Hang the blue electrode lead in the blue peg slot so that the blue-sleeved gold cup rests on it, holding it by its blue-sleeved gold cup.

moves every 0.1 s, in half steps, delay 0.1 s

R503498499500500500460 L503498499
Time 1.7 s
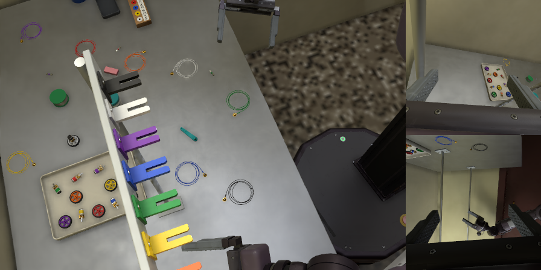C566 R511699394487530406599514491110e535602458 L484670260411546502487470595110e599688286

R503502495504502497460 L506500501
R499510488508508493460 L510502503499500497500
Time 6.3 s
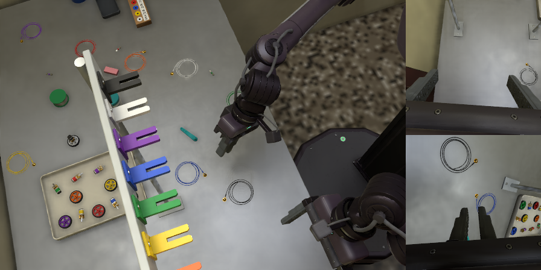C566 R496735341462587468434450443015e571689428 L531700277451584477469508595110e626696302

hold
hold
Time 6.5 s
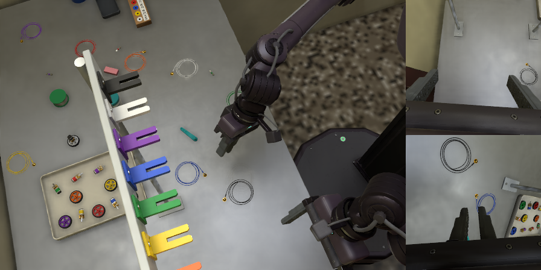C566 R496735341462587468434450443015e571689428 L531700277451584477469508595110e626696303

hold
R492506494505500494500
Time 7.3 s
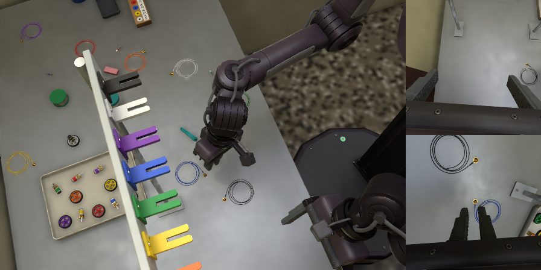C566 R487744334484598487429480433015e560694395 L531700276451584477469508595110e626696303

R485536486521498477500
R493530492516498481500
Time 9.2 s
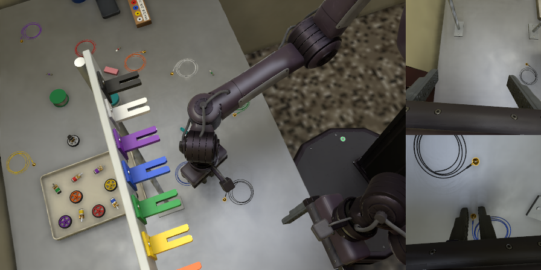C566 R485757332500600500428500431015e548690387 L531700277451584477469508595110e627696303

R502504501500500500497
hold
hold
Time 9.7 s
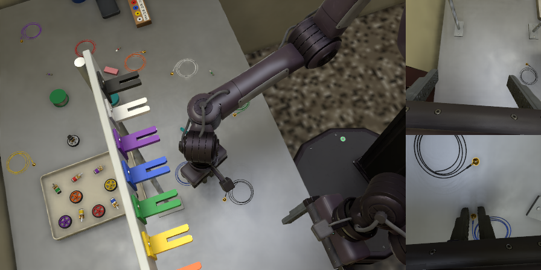C566 R485757332500600500428500431012e548690387 L531700277451584477469508595110e626696303

hold
R502504501500500500497
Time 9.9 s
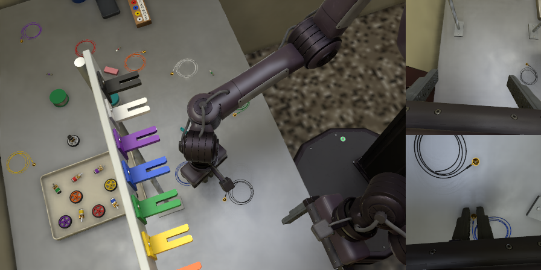C566 R485757332500600500428500431010e548690387 L531700277451584477469508595110e626696303

hold
R502498501
R502484501499500502500
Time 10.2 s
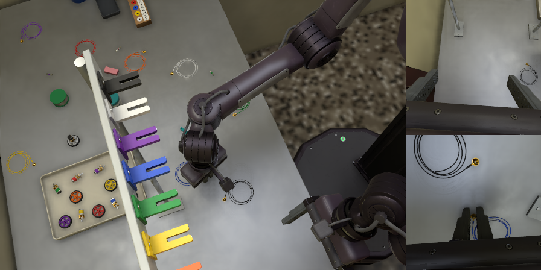C566 R485757332500600500428500431009e548690387 L531700277451584477469508595110e626696303

R502462501498504504500
R500442500496508504500
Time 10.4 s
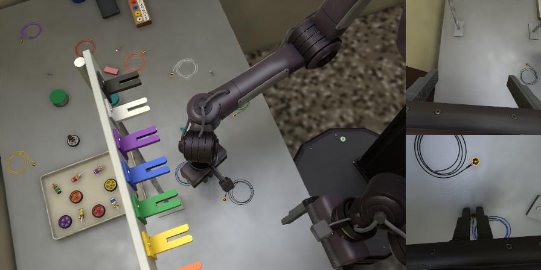C566 R485755332499600500428499431009e550691386 L531700277451584477469508595110e626696303

R498430499494512508500
R496424498489520513500
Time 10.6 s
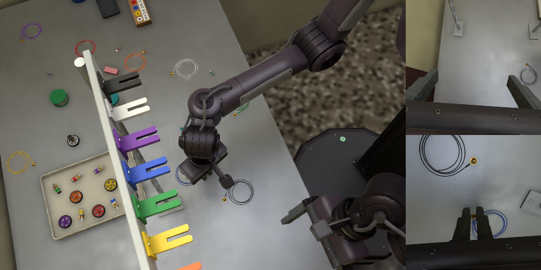C566 R485750332498600498426497433009e552691385 L531700277451584477469508595110e627696303

R495428497486526515500
R495438497485528517500
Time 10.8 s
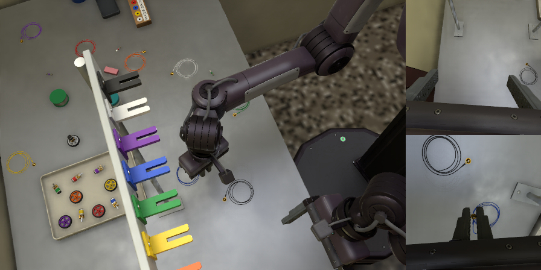C566 R484741331493600495422491439009e556692383 L531700277451584477469508595110e627696303

R494446495483528516500
R496450496481528515500
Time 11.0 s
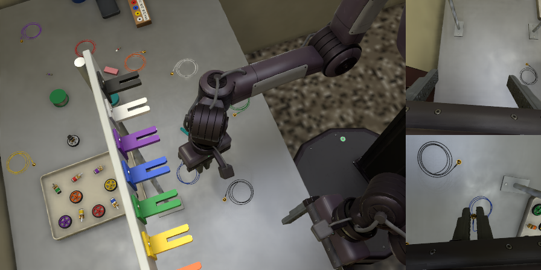C566 R483734331486598490416483448009e560693384 L531700277451584477469508595110e627696303

R496450494482528513500
R496450494480528513500
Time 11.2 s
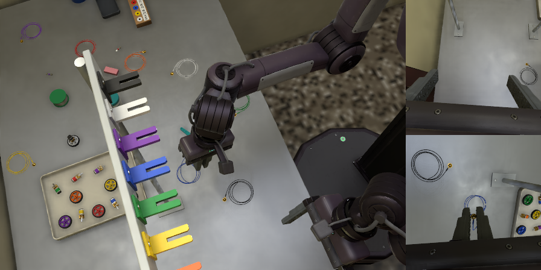C566 R483728330477596484412473462009e564694387 L531700277451584477469508595110e626696303

R497448492479526514500
R499446493479526514500
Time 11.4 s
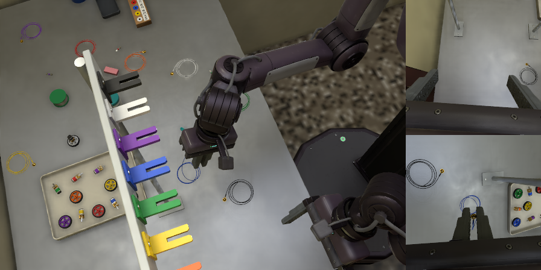C566 R482723330472594480410468471009e564695388 L531700277451584477469508595110e626696303

R498440490478526513500
R499438488476524513500
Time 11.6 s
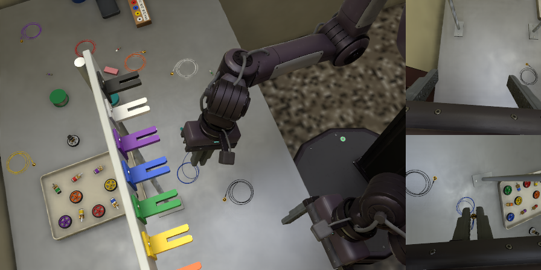C566 R482718329465591476410461483009e565695392 L531700277451584477469508595110e626696303

R501432489476524513500
R504426488474524512500
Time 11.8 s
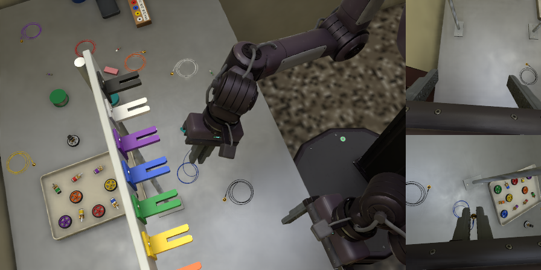C566 R481711327458587472411455495009e566695395 L531700277451584477469508595110e626696303

R504420487472522511500
R504414484472522511500
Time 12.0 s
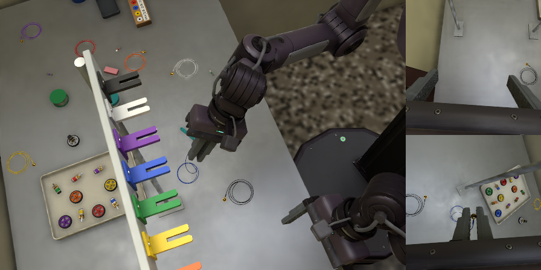C566 R482701326450580467414451511009e565695399 L531700277451584477469508595110e626696303

R506410483472522511500
R506406483472520511500
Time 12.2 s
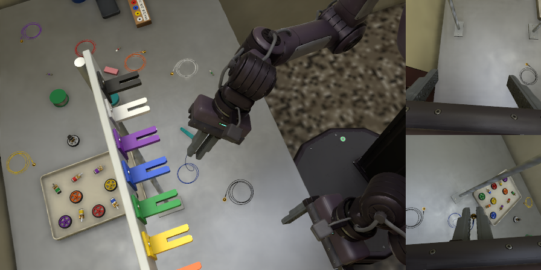C566 R482691324444574463417449524009e562695401 L531700277451584477469508595110e626696303

R506400483472520511500
R509394482470518510500
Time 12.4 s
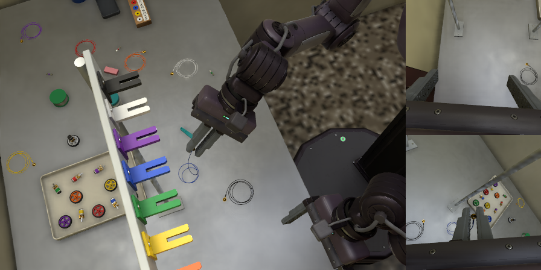C566 R482683322440570461420449532009e561694402 L531700277451584477469508595110e626696303

R509392482470518510500
R509390482470516512500
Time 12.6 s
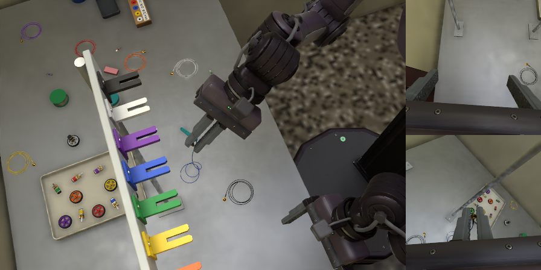C566 R483672320434563458425451544009e555693403 L531700277451584477469508595110e626696303

R511388483470516512500
R511388483472514511500
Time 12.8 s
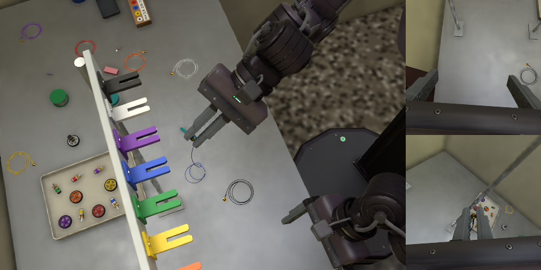C566 R484657318428553455431454556009e544689403 L531700277451584477469508595110e626696303

R510388485472514511500
R510388485474514512500
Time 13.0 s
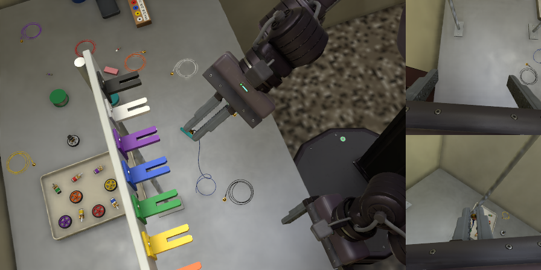C566 R485645316423545454436458565009e535684400 L531700277451584477469508595110e626696303

R512388486475514514500
R512388486475514514500
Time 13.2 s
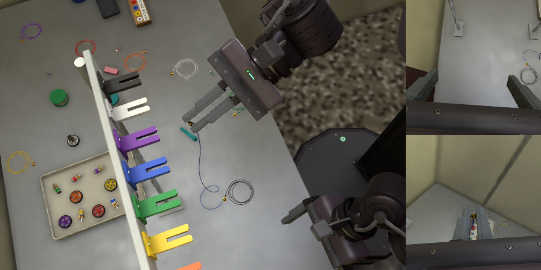C566 R486632314419537455442462572009e526678398 L531700277451584477469508595110e626696303

R512390481478516513500
R515394470480516513500
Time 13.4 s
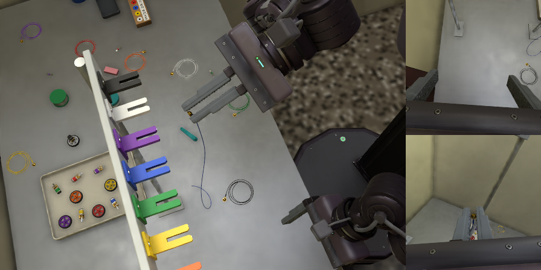C566 R487620313415529457449466579009e518669393 L531700277451584477469508595110e627696303

R519402453481514511500
R524414438481512506500
